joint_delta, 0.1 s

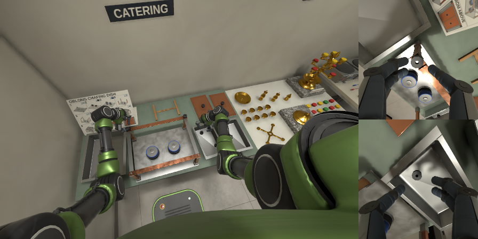R joints 21 14 65 41 -75 91, 547 -323 96, 0 1 -100, -52 -85 0, 50, tips 0 -34 145, 12 33 146, -12 33 146. L joints 3 17 84 28 -72 134, 623 203 228, 0 0 -100, 76 -65 0, 37, tips 0 28 145, 12 -26 147, -12 -26 146. Torso joints 835. Base. Camera 102 -18 1026, 51 -13 -85, -25 -97 0

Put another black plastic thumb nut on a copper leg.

R502502491501500487501t500500500i500500500m500500500 L500500500500500500499t500500500i500500500m500500500 B500500500
